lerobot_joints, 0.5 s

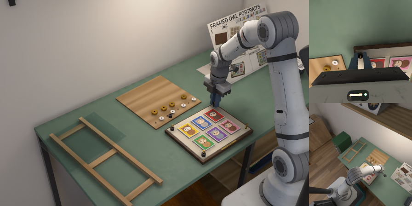R joints 15 27 112 0 41 72, 533 -123 40, 1 0 -100, -100 -5 -1, 15. Torso joints 508. Base. Camera -319 810 1032, 63 -46 -63, -58 -81 0
{"j1.pos": 14.6, "j2.pos": 27.1, "j3.pos": 111.8, "j4.pos": 0.3, "j5.pos": 40.8, "j6.pos": 72.3, "grip.pos": 13, "t1.pos": 507.8, "forward.pos": 0.0, "left.pos": 0.0, "turn_left.pos": 0.0}

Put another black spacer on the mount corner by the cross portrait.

{"j1.pos": 14.6, "j2.pos": 27.6, "j3.pos": 111.9, "j4.pos": 0.3, "j5.pos": 40.2, "j6.pos": 72.3, "grip.pos": 27, "t1.pos": 507.8, "forward.pos": 0.1, "left.pos": 0.0, "turn_left.pos": 0.0}
